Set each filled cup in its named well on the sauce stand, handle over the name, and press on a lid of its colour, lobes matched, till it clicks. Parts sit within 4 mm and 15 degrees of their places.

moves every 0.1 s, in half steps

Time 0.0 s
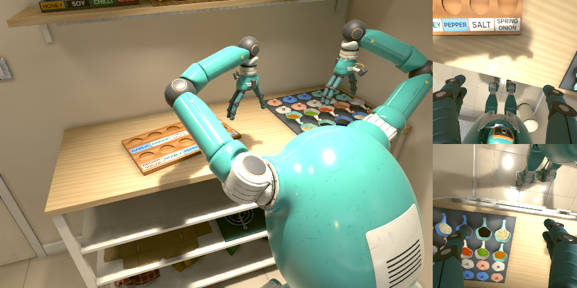C534 R613621501500600501412500452126t500425646i512574647m488574647e678598490 L526629494500600499588501548126t500575645i512426647m488426647e471589447

hold
B505498504
B517493513
B531487523
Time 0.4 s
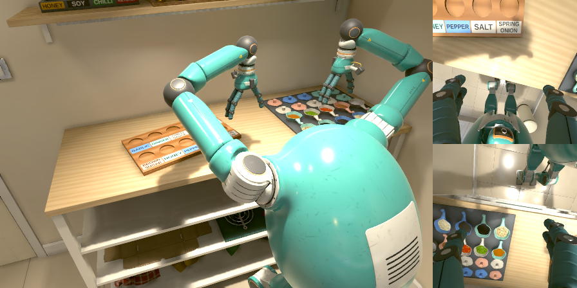C534 R611620503500600501413500450126t500425646i512574647m488574647e676598495 L524629495499600500587500549126t500575645i512426647m488426647e470589449

B540484529
B538485528
B527489520
hold
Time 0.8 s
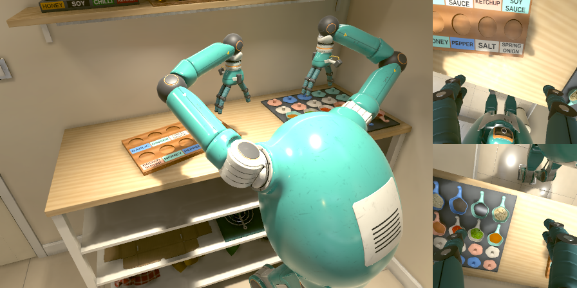C534 R599621526500600500417500444126t500425646i512574647m488574647e666598518 L513630510500600499583501556126t500575645i512426647m488426647e464589457

hold
hold
hold
hold
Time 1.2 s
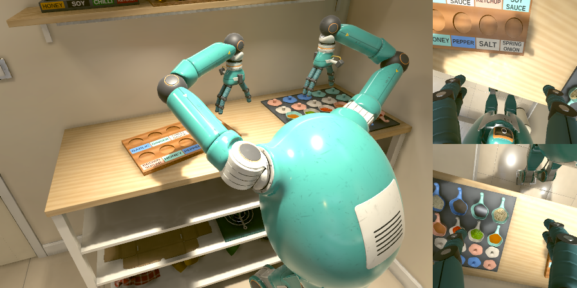C534 R600621523500600501417500444126t500425646i512574647m488574647e666598518 L514629508500600499583501556126t500575645i512426647m488426647e464589457

hold
hold
hold
hold
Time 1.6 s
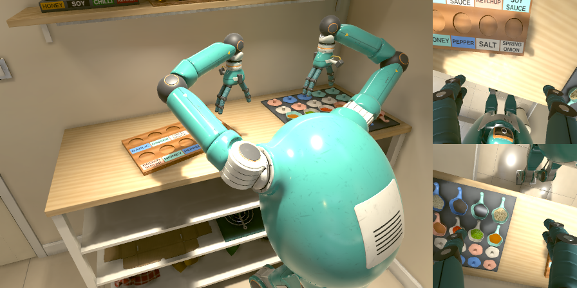C534 R600621523500600501417500444126t500425646i512574647m488574647e666598518 L514629509500600499583501556126t500575645i512426647m488426647e464589457

R499502504500498500500
R498502506500492500500
R497502509499488502500
R495504513497484501500
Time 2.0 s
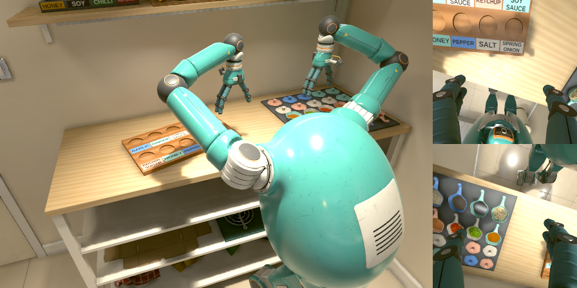C534 R600621525499600500421499438126t500425646i512574647m488574647e666597518 L514629509500600499583501556126t500575645i512426647m488426647e464589457

R494506517497480501500
R494508521499476504500
R495508524499472504500
R494510528499468504500
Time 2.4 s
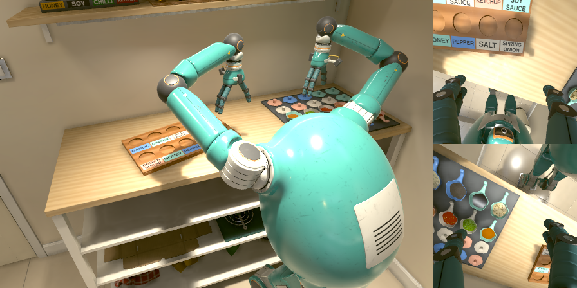C534 R599623530497600498435497424126t500425646i512574647m488574647e666598519 L514629509500600499583501556126t500575645i512426647m488426647e464589457

R493512531499464504500
R496514535500460504500
R497516537500458504500
R498518540501458503500
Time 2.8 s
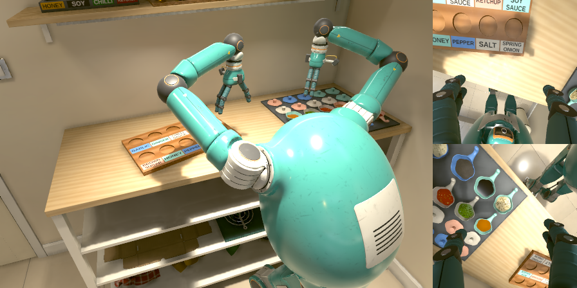C534 R598627537495600496460495408126t500425646i512574647m488574647e666598519 L514629509500600499583501556126t500575645i512426647m488426647e464589457

R501518543503456503500
R503520544502452505500
R507524545503452503500
R509526546503452503500
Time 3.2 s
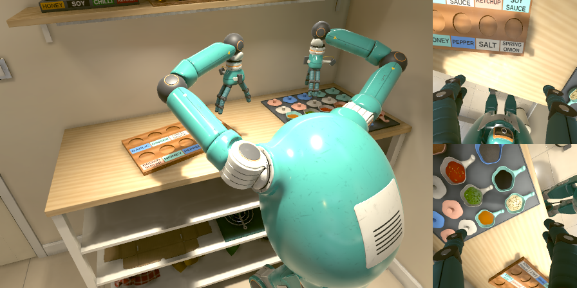C534 R599631546494600496490496401126t500425646i512574647m488574647e666598519 L514629509500600499583501556126t500575645i512426647m488426647e464589457

R511526547504452501500e502498501
R513526545506452502500e502474484
R518528543506452502500e506498500
R522528544506452502500
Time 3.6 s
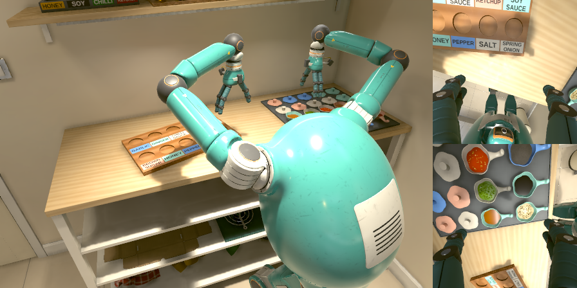C534 R601636555494600497524499403126t500425646i512574647m488574647e666596518 L514629509500600499583501556126t500575645i512426647m488426647e464589457

R526536550504444500500
R528540551505442498500
R526532539505454498500
R525528530505462498500
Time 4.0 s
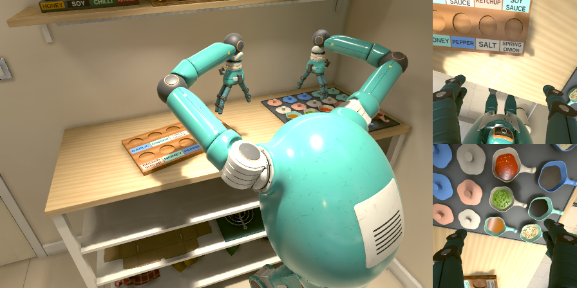C534 R607644565497600498559501419126t500425646i512574647m488574647e666598519 L514629509500600499583501556126t500575645i512426647m488426647e464589457

R525524526503466499500
R523522523503468499500
R520520520503472497500e504506501
R519518518501478496500e503508503
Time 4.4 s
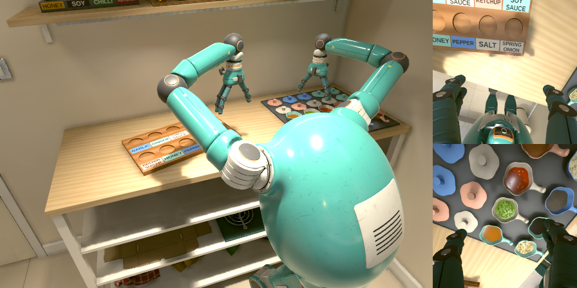C534 R612648570499600499575501434126t500425646i512574647m488574647e667598518 L514629509500600499583501556126t500575645i512426647m488426647e464589457

R515514516501480498500e501506503
R513512511501484498500
R509508505501490498500
hold
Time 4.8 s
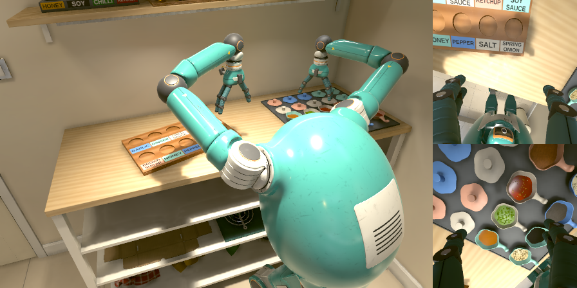C534 R614650572500600500582500442126t500425646i512574647m488574647e667599519 L514629509500600499583501556126t500575645i512426647m488426647e464589457

R502500501
hold
hold
R498518499500498500500t500501500i500499500m500499500 L490500486e490490486
R496538499500496500500t500510500i500490500m500490500 L477502470e476480466
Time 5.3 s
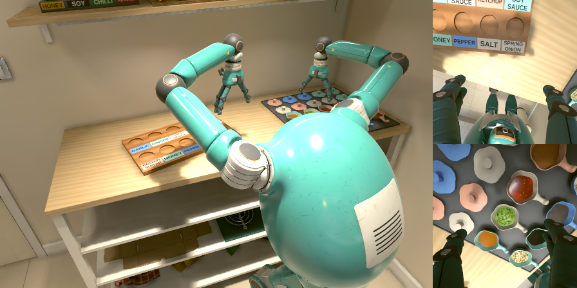C534 R614653572500600500582500443126t500426646i512573647m488573647e667599518 L512629507499600499583501556126t500575645i512426647m488426647e463589456

R498552499502496501500t500512500i500488500m500488500 L460502451e459486449
R500558500502494501500t500511500i500489500m500489500 L448502434e446500438
R500550500t500508499i500496499m500496499 L441504423e438508424
R498534499t500505500i500496500m500496500 L436504419e443506417
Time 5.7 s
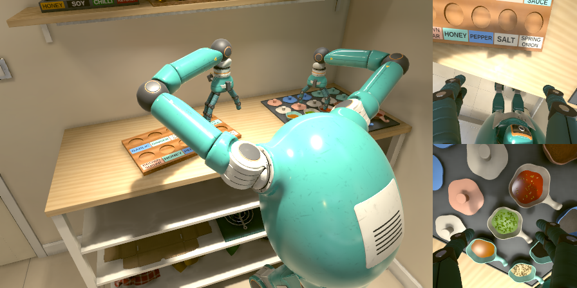C534 R614664572500600500584500446104t500439646i512561647m488561647e667600518 L501630492500600500583500556126t500575645i512426647m488426647e452588442

R500516500t500501500i500501500m500501500 L434504418
R500504500t500503502i500493501m500493501 L434502418
Rt500499500i500497500m500497500 L435504416
R500500500501498498500t500505501i500495501m500495501 L437504417
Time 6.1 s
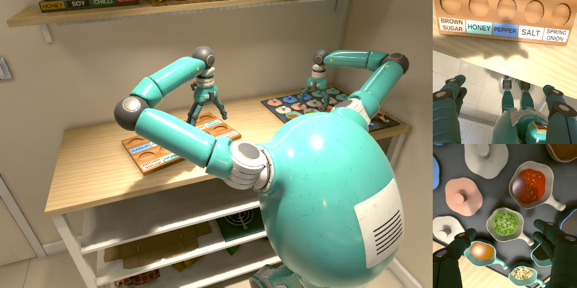C534 R614665572500600500584500446098t500441647i512556647m488556647e667600519 L487631474500600500583500556126t500575645i512426647m488426647e441590421

Rt500520500i500486501m500486501 L435504416
R500500500500500500500t500502500i500498500m500498500 L434502418e486508386
Rt500510500i500491500m500491500 L434502418
Rt500489498i500508498m500508498 L435504416499500502500
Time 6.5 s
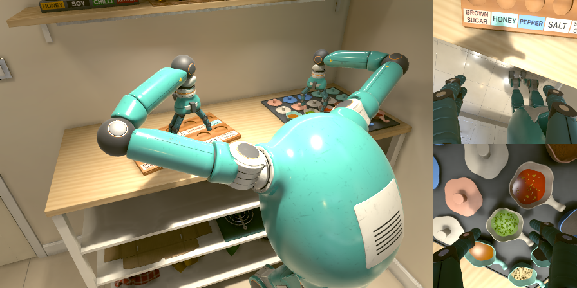C534 R614665572500600500584500446083t500450647i512550648m488550648e667600519 L474631459500600500583500556126t500575645i512426647m488426647e437593396

Ri500507499m500507499 L435504416
L434504418
L438504424
L446502431
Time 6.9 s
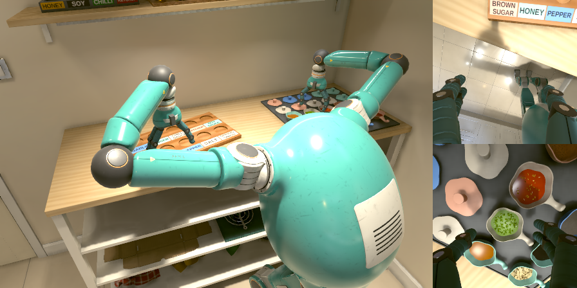C534 R614665572500600500584500446097t500442645i512557647m488557647e667600519 L459632439500600500583500556126t500575645i512426647m488426647e442597372

L461500449
L472502466
L485502484
hold
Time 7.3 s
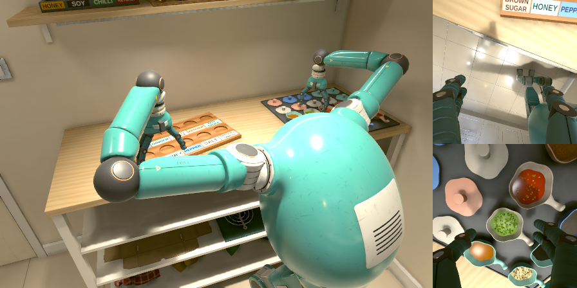C534 R614665572500600500584500446098t500442645i512557647m488557647e667600519 L453633433500600500583500556126t500575645i512426647m488426647e446598362

hold
hold
R499510497t500508500i500496500m500496500
R497520497
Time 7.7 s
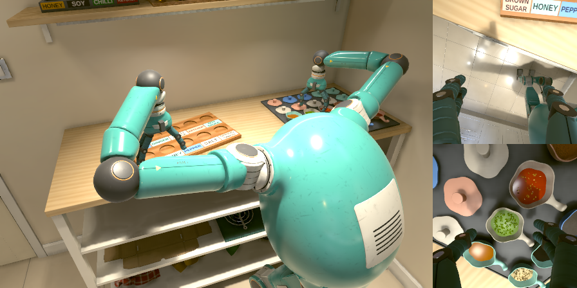C534 R614667571500600500584500446093t500445645i512555647m488555647e667600519 L453633433500600500583501556126t500575645i512426647m488426647e446597362

R497528497i500496500m500496500
R498532499t500502500i500496500m500496500
R500530500i500496500m500496500
R500522500i500496500m500496500
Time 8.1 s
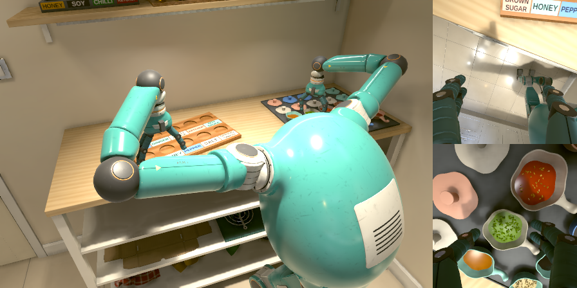C534 R613673571500600500584500446085t500449645i512551647m488551647e667601519 L453633433500600500583501556126t500575645i512426647m488426647e446597362

R500512500t500502500i500495500m500495500
Rt500503500i500495500m500495500
Rt500503500i500495500m500495500
Rt500503500i500495500m500495500
Rt500503500i500495500m500495500
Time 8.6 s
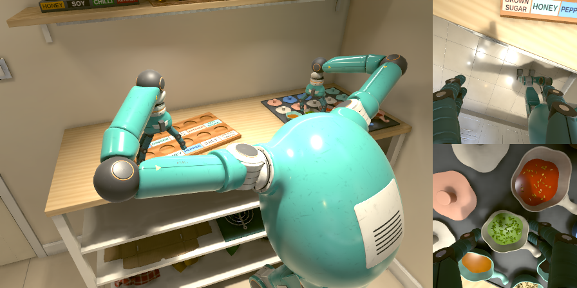C534 R613674571500600500584500446075t500452645i512544647m488544647e667601520 L453633433500600500583501556126t500575645i512426647m488426647e446597362

Rt500503500i500495500m500495500
Rt500499500i500499500m500495500
Rm500500499
Rt500504500i500498500m500498500
Rt500509500i500495500m500497500
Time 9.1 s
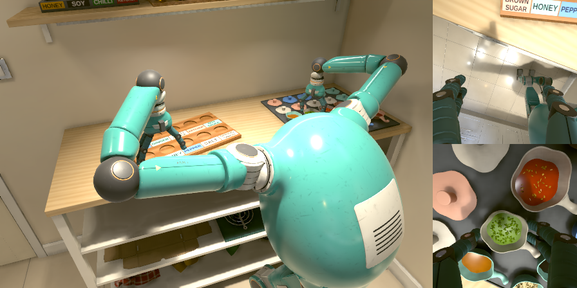C534 R613674571500600500584500446073t500452645i512543647m488542646e667601520 L453633433500600500583501556126t500575645i512426647m488426647e446597362

R500496500m500496500
R500480500500498500500i500493500m500494500
R498460499
R481440493
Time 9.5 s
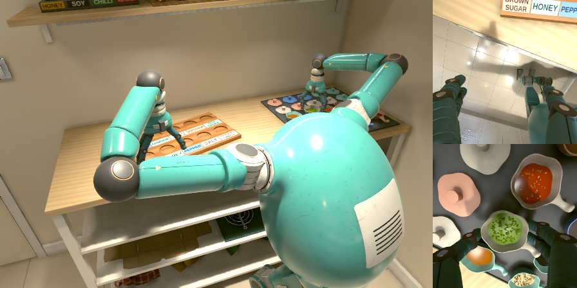C534 R613670571500600500585500447071t500454645i512542647m488541647e667600519 L453633433500600500583501556126t500575645i512426647m488426647e446597362

R457434489500498500500t500507500
R420456479498494499500
R389484472498492499500e450524556 L500500500
R373498468498492499500
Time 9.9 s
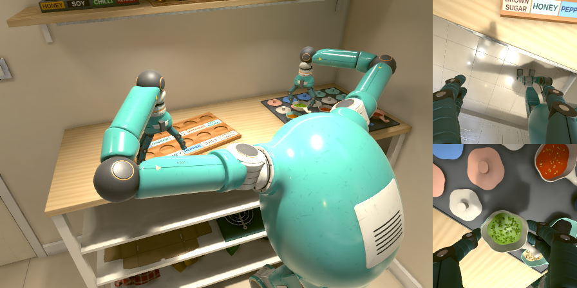C534 R594660566500600500587500451071t500454645i512542647m488541647e661603526 L454633433500600499583501556126t500575645i512426647m488426647e446597362

R371500468500490500500
R372502466500490500500
R372500466500490500500
R369500467500490500500e388520550
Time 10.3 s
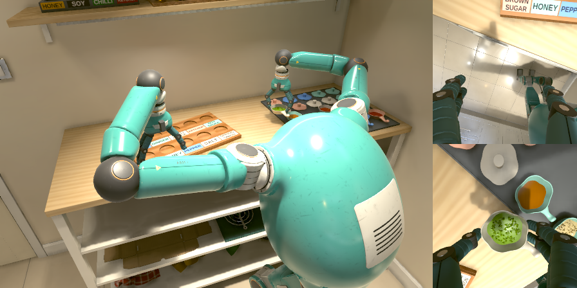C534 R565660559500600500590500457071t500454645i512542647m488541647e641610540 L454633433500600499583501556126t500575645i512426647m488426647e446597362

R371500468500488500500e386512539
R371500468500488500500
R371500468499490502500
R369500467499490502500
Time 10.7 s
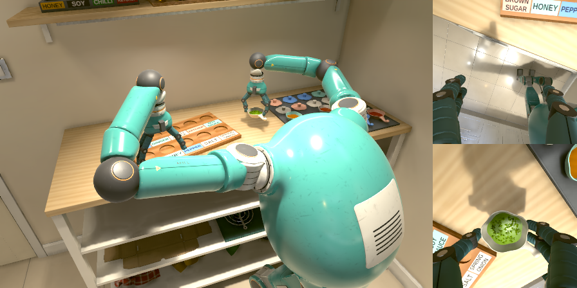C534 R537660552500600500593500464071t500454645i512542647m488541647e615613547 L454633433500600499583501556126t500575645i512426647m488426647e446598362

R371500468500490500500
R373500468502490501500
R381502469501492503500
R397502473501494503500
